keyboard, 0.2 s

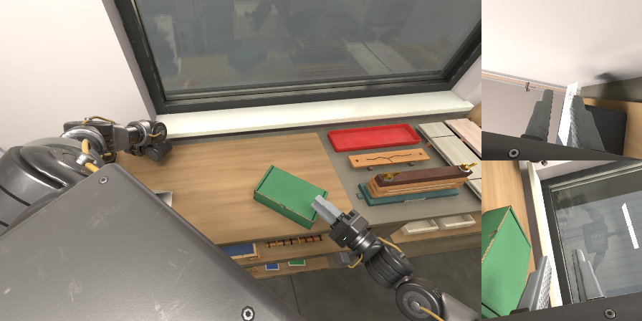R 215 563 294, -62 0 79, 0 -100 0, 26. L -493 628 613, -94 5 35, 6 100 0, 22. Base. Head 38 52. Camera 743, 0 78 62, 100 0 0

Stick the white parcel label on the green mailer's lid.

L> a13 f19 w9
